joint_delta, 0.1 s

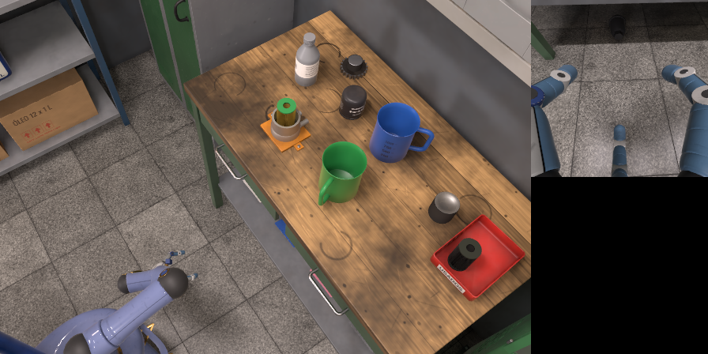R joints 19 74 43 134 -148 92 -89, 500 56 266, 77 -28 -57, -56 -72 -41, 110, tips 0 -63 147, 54 32 147, -54 32 147. Torso joints 19. Base. Camera 189 -623 2178, 38 32 -87, 64 -77 0

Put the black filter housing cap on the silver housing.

R500500500500500500500501t500501500i499499500m501499500 B507493500
